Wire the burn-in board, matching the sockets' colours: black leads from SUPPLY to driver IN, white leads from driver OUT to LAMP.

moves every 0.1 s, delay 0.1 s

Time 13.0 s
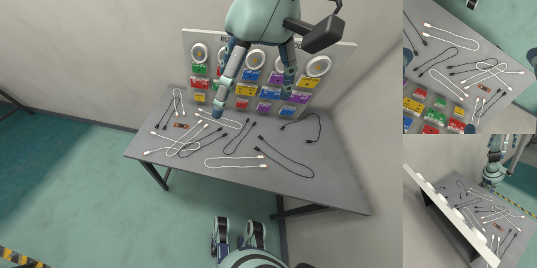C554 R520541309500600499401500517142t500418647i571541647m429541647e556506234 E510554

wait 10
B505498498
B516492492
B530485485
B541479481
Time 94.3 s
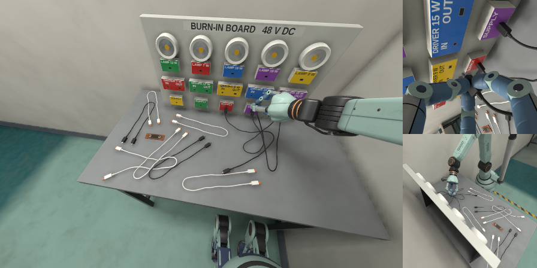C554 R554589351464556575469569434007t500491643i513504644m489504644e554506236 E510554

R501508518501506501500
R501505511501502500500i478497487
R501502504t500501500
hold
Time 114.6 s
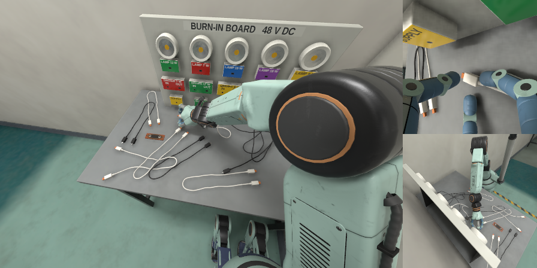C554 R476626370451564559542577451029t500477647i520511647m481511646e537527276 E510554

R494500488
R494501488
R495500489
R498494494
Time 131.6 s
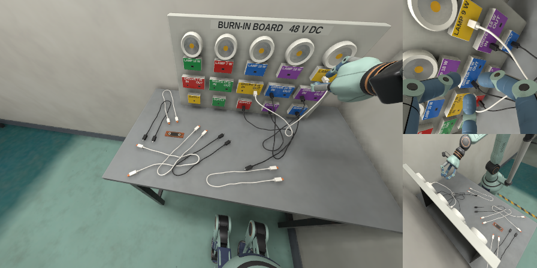C554 R591560342518555582477583449026t500479646i518510646m482510647e544504215 E510554

R452524498506500508500
R451524498505499508500
R451523499503499508500
R451523499502499508500
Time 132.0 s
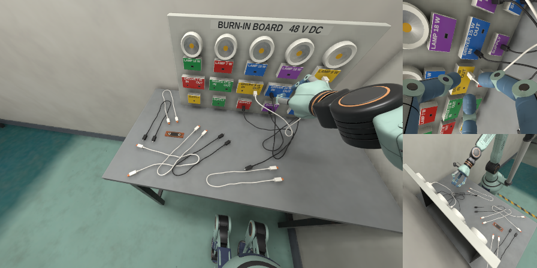C554 R570570341513550586467584456026t500479646i518510646m482510647e549505208 E510554

R451523499500500506500
R451522499498500505500
R451523499497500504500
R452523499497500503500
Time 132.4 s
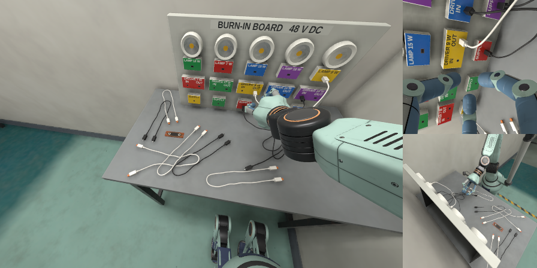C554 R551579340509551586461581456026t500479646i518510646m482510647e559505211 E510554

R451524498496501501500
R451523499495501499500
R450523499494502498500
R450523500494503497500
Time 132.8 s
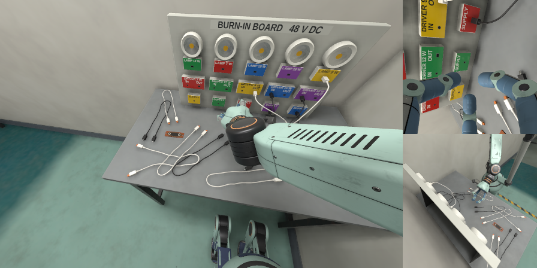C554 R527591339511556582460578452026t500479646i518510646m482510647e561505226 E510554

R450525500494505495500
R453527500494506494500
R458532501494508492500
R467536502493509490500
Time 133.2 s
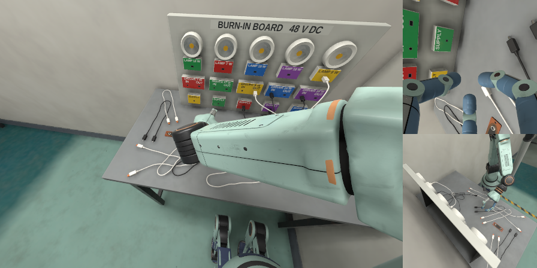C554 R506603338523562575462577448026t500479646i518510646m482510647e548509245 E510554

R479536504494508491500
R490531504495506494500
R497522503497503496500
R500512502499501498500
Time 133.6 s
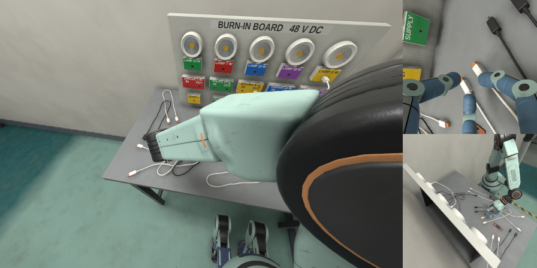C554 R499617339539564566466577446026t500479646i518510646m482510647e529518259 E510554

R500505501
R500501500
hold
hold
R503502504
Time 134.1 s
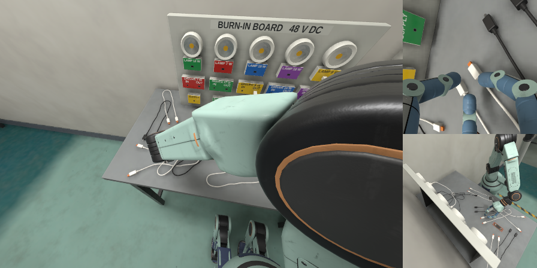C554 R499619339540564566466577446026t500479646i518510646m482510647e527520262 E510554

R506504508499500500500
R509507513
R511510515
R509511512
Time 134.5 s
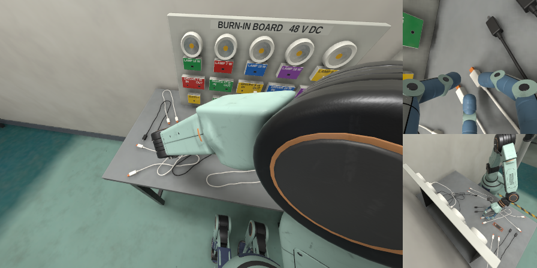C554 R502622343540565565466576445026t500479646i518510646m482510647e527520263 E510554

R505509507500499500500
R502508503
R500508500m501500499
R499506500t500503499i496498499m505497498
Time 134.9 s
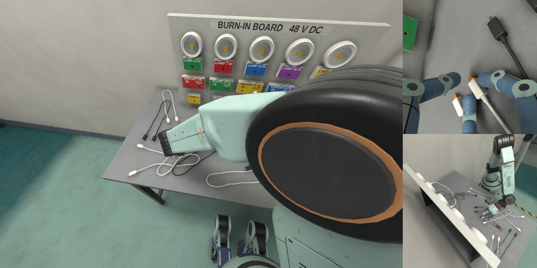C554 R504626346540565565467576445026t500479646i518510646m482510647e527522266 E510554

R499505500t500504500i497499500m503499500
R500504500t500502499i497498499m503498499
R500503500t500506498i493496497m508496497
R500503500t500509496i488494494m513494494
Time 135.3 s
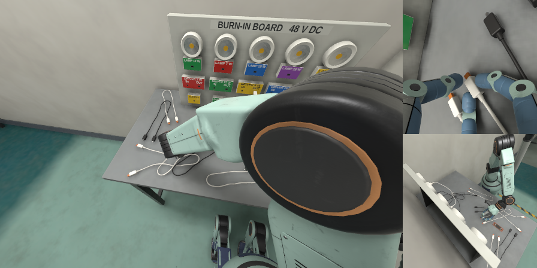C554 R504627346540564565467576445018t500482645i515507645m485507645e526523267 E510554

R500503500t500509496i488495494m513494494
Ri488496494
R500501500t500502499
hold
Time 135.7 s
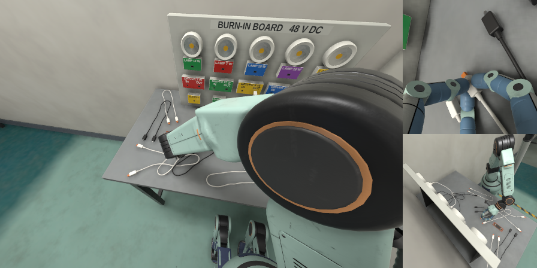C554 R504628346540565565467576445007t500491642i513503644m488503644e525524268 E510554

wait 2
R500496500
R500492500
R500488500
R500487500
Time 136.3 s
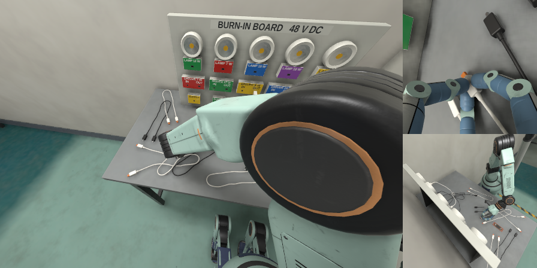C554 R504627346540565565467576445007t500491642i513503644m488503644e526523267 E510554

R501491500
hold
hold
hold
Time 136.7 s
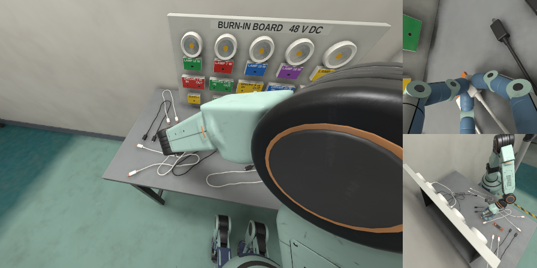C554 R504623346540565565467576445007t500491642i513503644m488503644e527521265 E510554

R500497500t500505498i484496492m516495491
R500492500500501500500t500506497i483495491m517495490
R503486498500503500500i482495490
R507482494500505500500m517495490
R515482488499510501500
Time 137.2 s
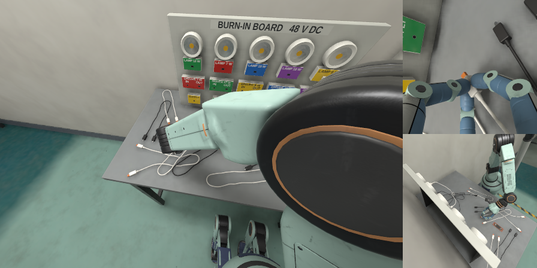C554 R504620346541565565466576445006t500492641i513502644m488503644e529520264 E510554

R523485482499514501500
R527492477499517500500
R527497475499518500500
R524501472499518501500i482496490
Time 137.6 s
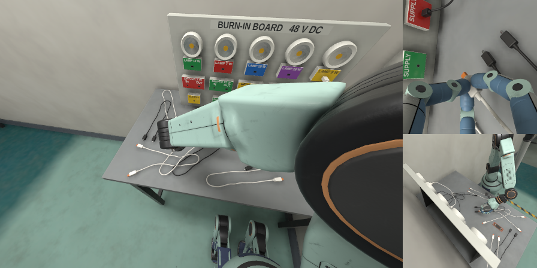C554 R512614340550566557457576451006t500492641i513502644m488503644e533517260 E510554

R522503469499518501500
R519505467499519501500
R516508467499519501500
R513512468499518501500
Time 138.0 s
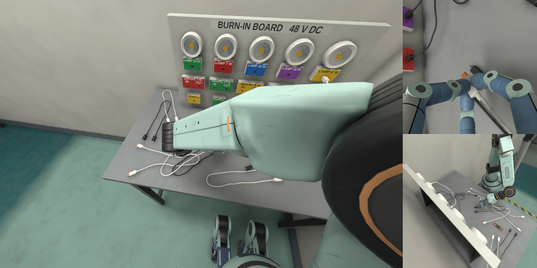C554 R524614325563567539443574465006t500492641i513503644m488503644e535515258 E510554

R510517472499516501500
R507520480499512501500t500504498m518496490
R504521489499508500500
R501516495
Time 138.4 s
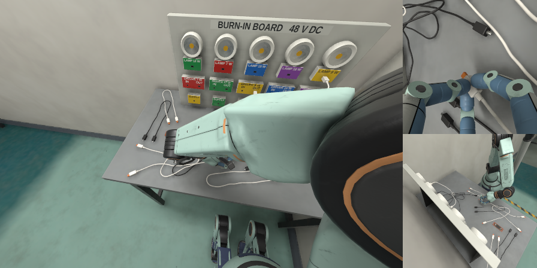C554 R529621312569568524435573479006t500492641i513503644m488503644e533516259 E510554

R500511499
hold
hold
R500500500i481496490
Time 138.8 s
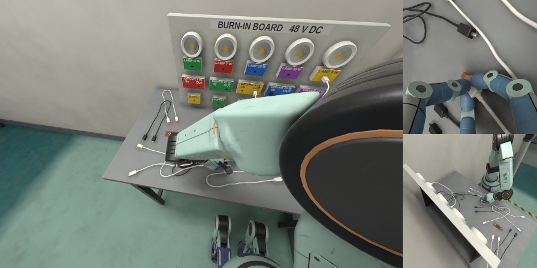C554 R529626311570568521435573481006t500492641i513503644m488503644e531518262 E510554

hold
Rt500503498i486496493m513496493
R500499500t500501500i495499498m505499498
R500498500t500499500i501501500m499501500
R500498500t500497500i503502500m498502500
R500498500t500495500i504502500m496502500
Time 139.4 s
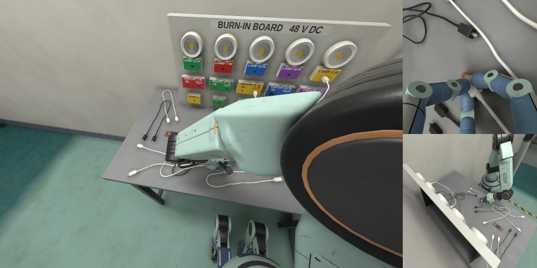C554 R529626311570568521435573481008t500492642i514503644m487503644e531518262 E510554

hold
Rt500496501i502502500m497502500
Rt500494503i502504501m497504501
R500499500t500492504i502505502m497505502
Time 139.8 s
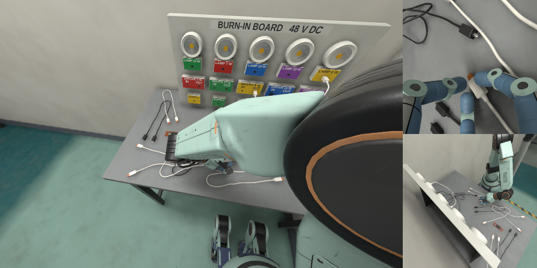C554 R529625311570568521435573481017t500487642i518505644m484505644e531518261 E510554

R500494500t500493503i502505502
R499488499m498503501
R491487497t500497501
R483489495t500499500i500501500m500501500
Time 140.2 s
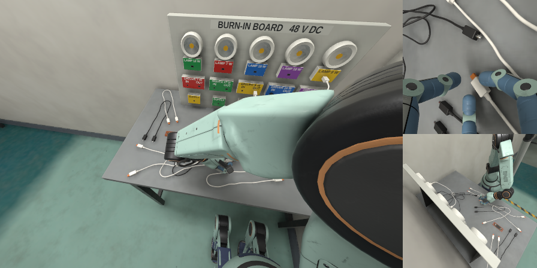C554 R529623311570568521435573481027t500478646i520510646m481510646e533517260 E510554

R479491494t500503499i495498498m505498498
R481493495t500499500i500501500m500501500
R489496497t500505499i494496498m506497498
Rt500510496i488493494m512493494
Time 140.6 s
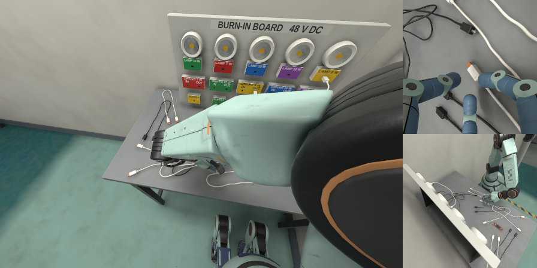C554 R521618309570568521435573481025t500479646i517510645m483510645e530517259 E510554

Rt500513494i484490491m516490491
R500500500t500496502i505503503m494503503
hold
R500496500i511507506
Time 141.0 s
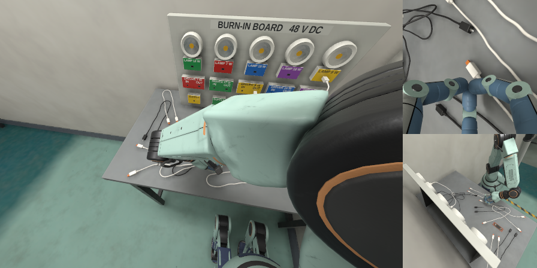C554 R520618308570568521435573481001t500489641i507503640m493503640e530517258 E510554

R500490501i505503502
R500481503
R499474507t500499500
R496472519500498500500
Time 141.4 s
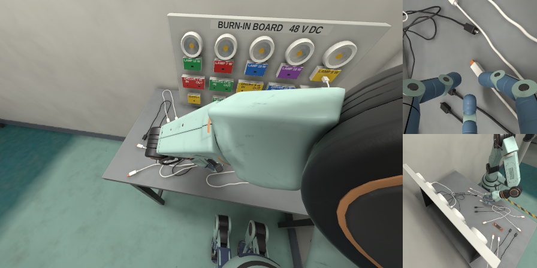C554 R520615308570568521435573481026t500479646i518510647m482510646e532516257 E510554

R494474532500495499500
R492484542501490498500
R491497545501486498500
R493514541502484498500
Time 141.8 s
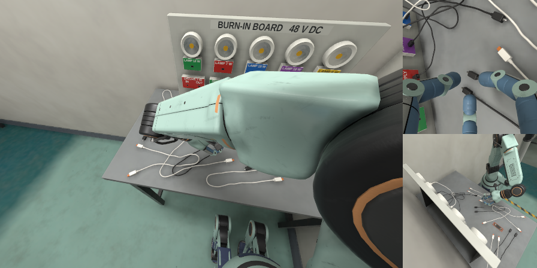C554 R517603321569568526437574476027t500478646i518511647m481511646e532516258 E510554

R496527534502484498500
R500532522502487498500
R502530511501491499500
R502522504
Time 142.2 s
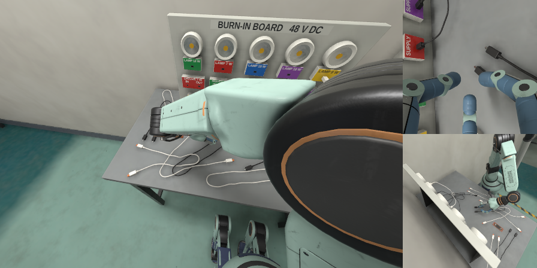C554 R515612336564565541446576464027t500478646i518511647m481511646e529520264 E510554

R501514501
R500507500
R500502500
hold
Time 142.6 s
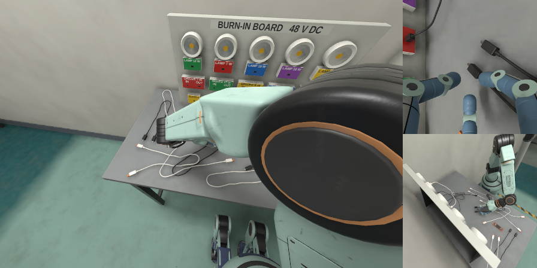C554 R516619338562565544447576463027t500478646i518511647m481511646e527522266 E510554

hold
R504502502
R508504505
R513507508500501499500
R517510510
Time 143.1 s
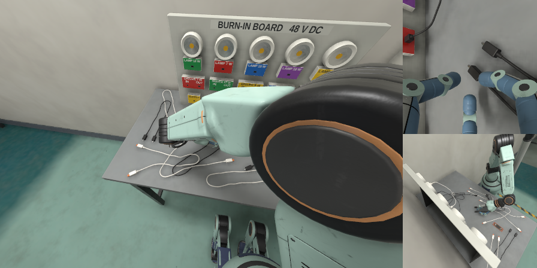C554 R518620339562565544447576463027t500478646i518511647m481511646e528522266 E510554

R513511508501501500500
R507510504
R503508502
R501507501i499500500
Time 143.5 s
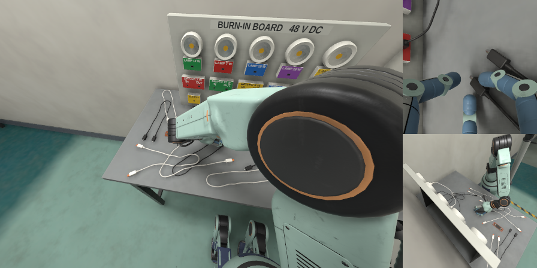C554 R523624342563564543447577464027t500478646i518511647m481511646e528524269 E510554

R500507500t500503499i495497498m505498498
R500505500t500504500i497498500m504498500
R500504500t500502499i497499499m503499499
R500503500t500505498i493497497m506497497
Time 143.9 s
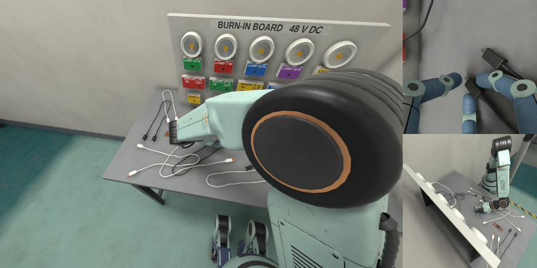C554 R523627342563564544447577464020t500481646i516508646m484508645e527525271 E510554

R500504500t500509497i488495495m511495495
Rt500510496i487495494m512495494
R500502500
hold
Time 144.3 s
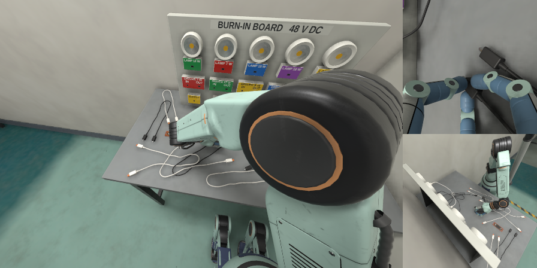C554 R523628342563564544447577464008t500489643i512503644m487504644e527526271 E510554

Rt500501499m511498495
hold
R501497501
R501492501
R500488500
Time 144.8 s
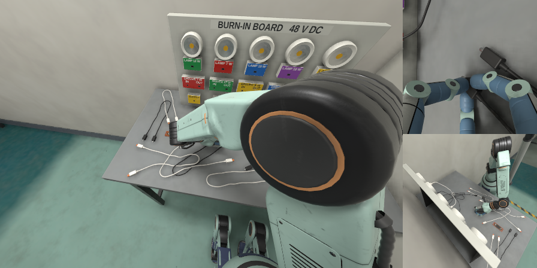C554 R523627342563564543447577464008t500490642i512502644m487503643e527526271 E510554

R500487499
R500492500
hold
hold
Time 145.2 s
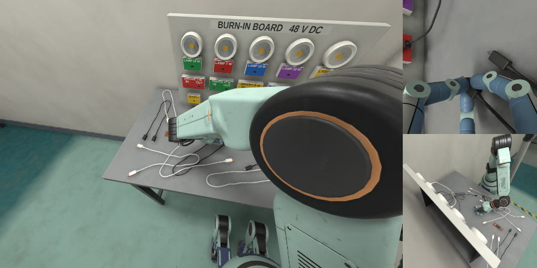C554 R523623342563564544447577464008t500490642i512502644m487503643e529524269 E510554

hold
R500496500t500505498i484496492m516496492
R500492500t500506497i483495490m518495491
R500486501
R500480504
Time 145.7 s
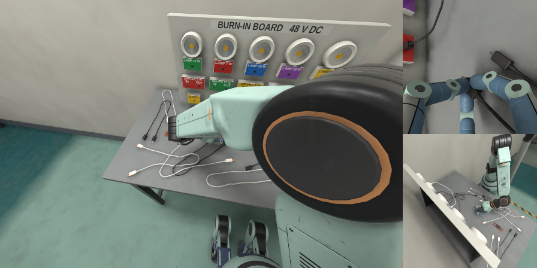C554 R523622342563564544447577464006t500491642i512502644m487503643e529523268 E510554

R501473509500497500500
R501470515500493500500i482496490
R502473522500487499500
R503478529500481499500m518496490
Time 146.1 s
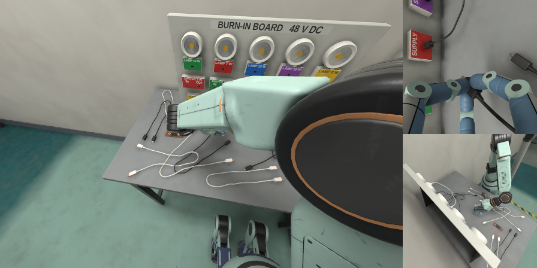C554 R523611346561564546449576461006t500491642i512502643m487503644e533519264 E510554

R503483533501478499500
R501488533501477500500t500504498
R496497528501476500500
R493507521501476500500
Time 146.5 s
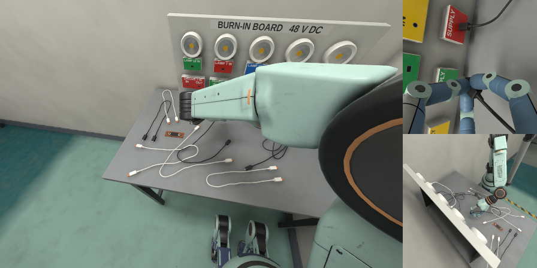C554 R524604358547564561461577449006t500491642i512502643m487503644e539516261 E510554

R494518517501476499500
R497525517500478499500
R500524517500484500500
R503518516500490501500
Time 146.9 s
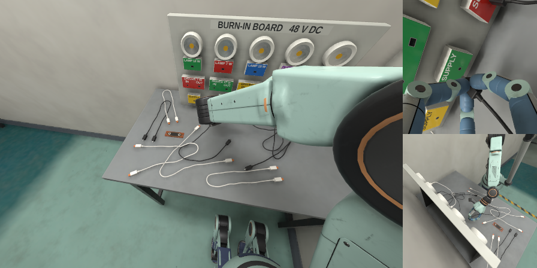C554 R521608368524563574481577440006t500491642i512502643m487503644e542517262 E510554

R503511512500495501500i482497490m519496490
R501505508500498500500
R500502504
hold
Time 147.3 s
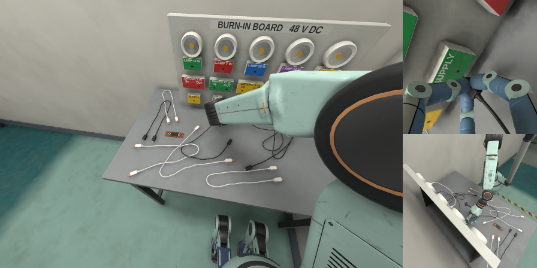C554 R521615375514564576489577437006t500491642i512502643m487503644e542519266 E510554

hold
hold
hold
hold
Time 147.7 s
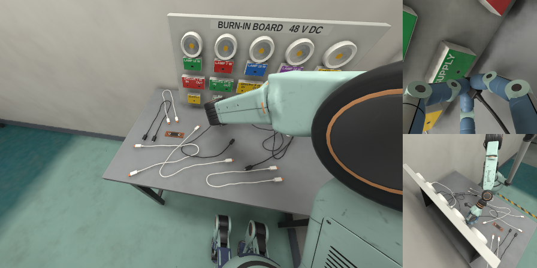C554 R521615375514564576489577437006t500491642i512502643m487503644e542519267 E510554

Rm519496489
hold
hold
hold
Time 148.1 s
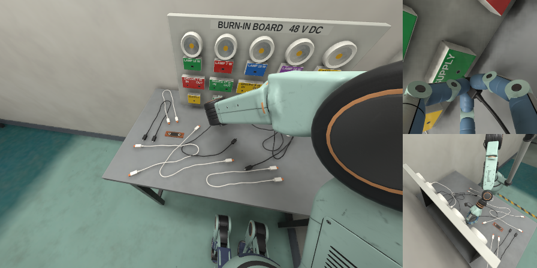C554 R521615375514564576489577437006t500491642i512502643m487503643e542519267 E510554

Rt500503498i481497489
hold
hold
Ri481497490
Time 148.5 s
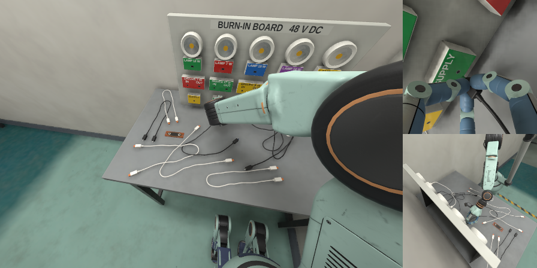C554 R521615375514564576489577437006t500491642i512502643m487503643e542519267 E510554

hold
Rt500503499
hold
Rm520497489
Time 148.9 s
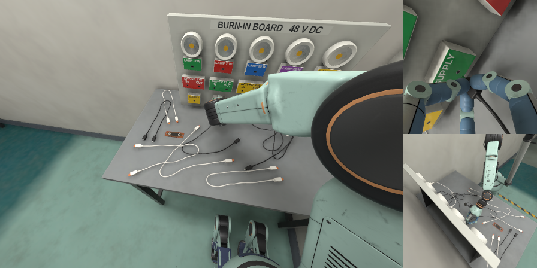C554 R521615375514564576489577437006t500491642i512502643m487503643e542519267 E510554

hold
hold
hold
hold
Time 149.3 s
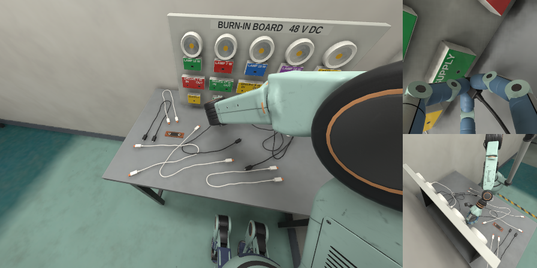C554 R521615375514564576489577437006t500491642i512502644m487503643e542519267 E510554

Ri480498489
R500500501t500509495i474494483m526492483
R500500503498499501500t500511493i472492480m528491480
R500501505497498501500i471492479m529491479
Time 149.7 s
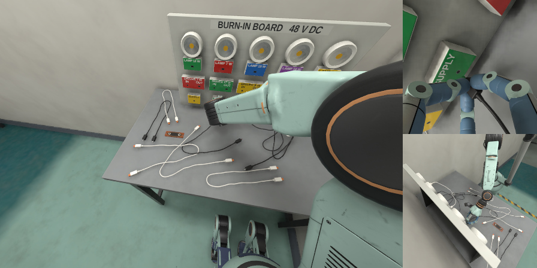C554 R521615375514564576489577437006t500492642i512503644m487503643e542519267 E510554

R500501506497498501500
R500500506497498501500
R500499506499499500500t500509495
R501499505
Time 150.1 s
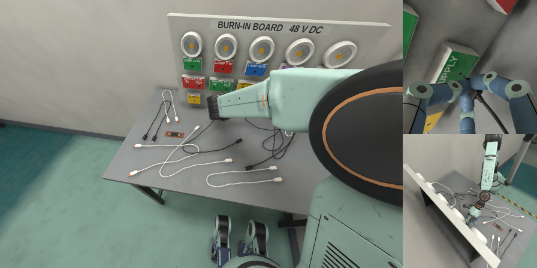C554 R521616377511567574489574434005t500493641i511502643m488503643e543520268 E510554

R501500504500500500500
R501500504m530491479
R500501504
R500501504t500508495m530491478
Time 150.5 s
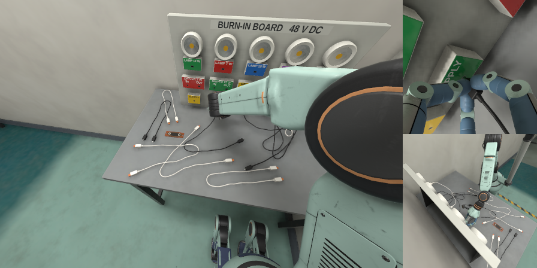C554 R521615380511567573490574433004t500493641i511503643m488503643e542521269 E510554

R501502506
R501503509
R501503510
R502504510i471491479
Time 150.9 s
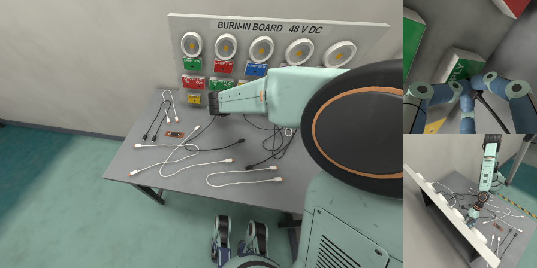C553 R522616382511567573490574434004t500494641i511503643m488503643e542522271 E510554

R502504512
R502505513t500510493i475487481m526488481
R502505512
hold
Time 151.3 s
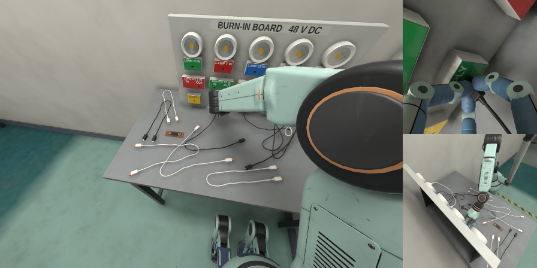C553 R522616383511567573490574433004t500495640i511505643m487505643e542523272 E510554

Rt500508495m526487482
hold
R502504509t500505497i485492491m516492491
R501503505t500501500i498499500m502499500
R500502501t500498500i501501500m499501500
R500502498t500498500i501501500m499501500
